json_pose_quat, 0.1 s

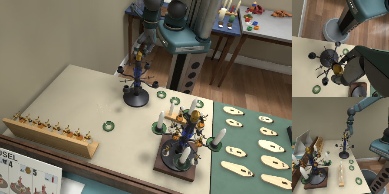R 363 344 295, 57 28 -77, -71 -30 -64, 22, tips 15 21 124, 15 73 125, 6 44 74. Base. Camera 539 1039 785, -21 -64 -73, -97 23 8
{"arm": {"position": [0.363, 0.344, 0.295], "rotation": [0.292, -0.788, 0.512, -0.174], "gripper": 0.022, "thumb": [0.015, 0.021, 0.124], "index": [0.015, 0.073, 0.125], "middle": [0.006, 0.044, 0.074]}, "base": [0.000, 0.000, 0.000]}

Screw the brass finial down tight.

{"arm": {"position": [0.364, 0.344, 0.295], "rotation": [0.285, -0.846, 0.427, -0.144], "gripper": 0.021, "index": [0.015, 0.072, 0.126], "middle": [0.006, 0.044, 0.075]}}
